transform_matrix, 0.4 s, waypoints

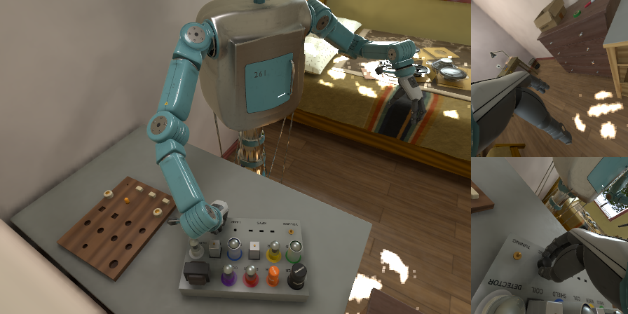R 427 -372 77, 0 0 -100, -64 77 0, 20, tips 15 29 124, 24 64 126, 7 64 126. L 397 423 205, 0 0 -100, -100 0 0, 96, tips 15 12 123, 21 -106 124, 4 -106 125. Base. Camera 862 -518 816, -64 32 -70, 47 88 -3
right matrix: -0.770 -0.638 0.001 0.427 -0.638 0.770 0.000 -0.372 -0.001 0.000 -1.000 0.077; gripper: 0.020; thumb: 0.015 0.029 0.124; index: 0.024 0.064 0.126; middle: 0.007 0.064 0.126
left matrix: 0.000 -1.000 0.000 0.397 -1.000 0.000 -0.001 0.423 0.001 0.000 -1.000 0.205; gripper: 0.096; thumb: 0.015 0.012 0.123; index: 0.021 -0.106 0.124; middle: 0.004 -0.106 0.125
base: 0.000 0.000 0.000

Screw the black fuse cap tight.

right matrix: -0.990 0.143 0.001 0.425 0.143 0.990 -0.004 -0.372 -0.002 -0.004 -1.000 0.076; gripper: 0.001; thumb: 0.018 0.056 0.114; index: 0.021 0.050 0.120; middle: 0.006 0.049 0.119
left matrix: 0.000 -1.000 0.000 0.396 -1.000 0.000 0.000 0.423 0.000 0.000 -1.000 0.205
